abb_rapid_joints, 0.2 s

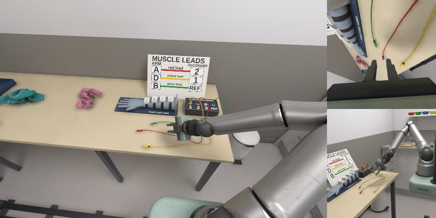R joints 56 51 70 141 19 -10 37, 442 169 110, 38 66 -65, -76 -18 -63, 23. Torso joints 506. Base. Head 6 47. Camera 12 158 717, 68 7 -73, 10 -99 0
MoveAbsJ [56.1,51.4,70.4,141.2,19.4,-9.8,37.5], vmax, fine, tool0;
g_MoveTo 22.8;
Set_torso [505.7];
Set_base [0.0,0.0,0.0];
Set_head [5.8,47.0];

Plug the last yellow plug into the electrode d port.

MoveAbsJ [54.7,52.0,69.8,140.8,23.0,-6.0,40.6], vmax, fine, tool0;
Set_base [0.0,0.2,0.0];
